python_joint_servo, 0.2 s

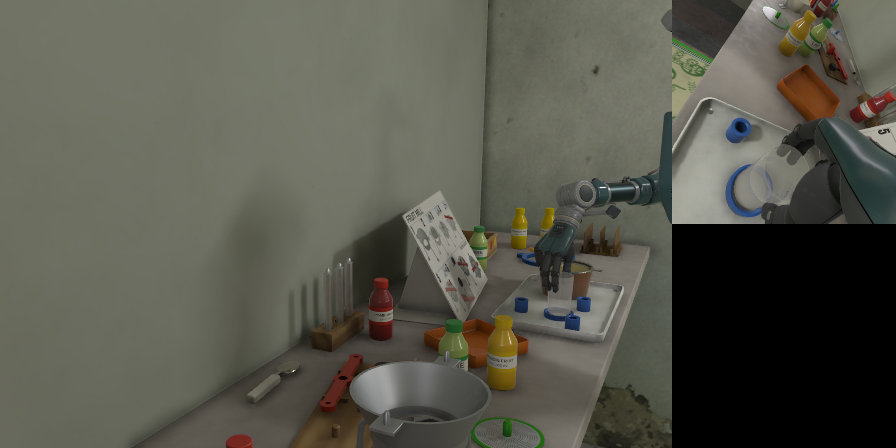R joints 57 43 -79 118 81 -58 -28, 366 17 84, -1 -1 -100, -12 99 -1, 51, tips 14 14 124, 24 81 125, 6 79 125, -10 43 57, -22 41 52. Torso joints 732. Base. Camera -467 1387 540, 76 -62 -20, -64 -77 -1
arm.servo_j([1.001, 0.747, -1.380, 2.068, 1.405, -1.012, -0.490])
arm.gripper.move(0.051)
arm.move_thumb(0.014, 0.014, 0.124)
arm.move_index(0.024, 0.081, 0.125)
arm.move_middle(0.006, 0.079, 0.125)
arm.move_ring(-0.010, 0.043, 0.057)
arm.move_little(-0.022, 0.041, 0.052)
torso.move(0.732)
base.move(0.000, 0.000, 0.000)

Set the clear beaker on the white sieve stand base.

arm.servo_j([0.982, 0.744, -1.389, 2.052, 1.390, -0.996, -0.506])
arm.gripper.move(0.036)
arm.move_thumb(0.016, 0.021, 0.123)
arm.move_index(0.024, 0.076, 0.125)
arm.move_middle(0.006, 0.078, 0.125)
arm.move_little(-0.021, 0.041, 0.052)
